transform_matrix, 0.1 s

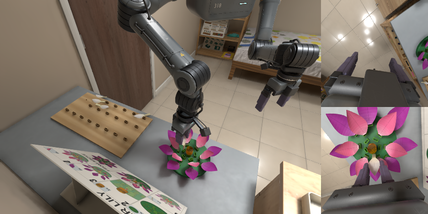R 496 -373 903, -4 -1 -100, 53 -85 -1, 31. L 500 -4 990, 0 0 -100, 0 -100 0, 94. Base. Camera 847 -549 1421, -72 18 -67, 26 97 -2
right matrix: 0.849 0.527 -0.041 0.496 0.527 -0.850 -0.012 -0.373 -0.041 -0.012 -0.999 0.903; gripper: 0.031
left matrix: 1.000 0.000 0.000 0.500 0.000 -1.000 0.000 -0.004 0.000 0.000 -1.000 0.990; gripper: 0.094
base: 0.000 0.000 0.000

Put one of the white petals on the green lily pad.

right matrix: 0.849 0.526 -0.050 0.496 0.527 -0.850 -0.007 -0.372 -0.046 -0.021 -0.999 0.895; gripper: 0.029
left matrix: 1.000 0.000 0.001 0.501 0.000 -1.000 0.000 -0.004 0.001 0.000 -1.000 0.991
